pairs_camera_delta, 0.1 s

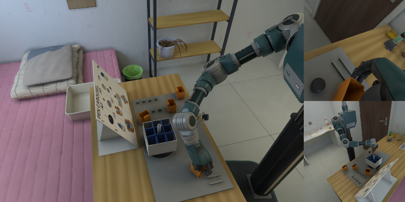R 202 270 881, 2 71 70, 59 56 -58, 57, tips 15 10 124, 24 82 125, 6 82 125, -10 41 66, -21 39 59. Base. Camera 884, -2 -71 -71

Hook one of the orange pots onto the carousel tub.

position x=+0 y=+0 z=+0 grip=-19 thumb thumb_x=+0 thumb_y=+3 thumb_z=+0 index index_x=+0 index_y=-4 index_z=+0 middle middle_x=+0 middle_y=-4 middle_z=+0 little little_x=+0 little_y=+0 little_z=+0
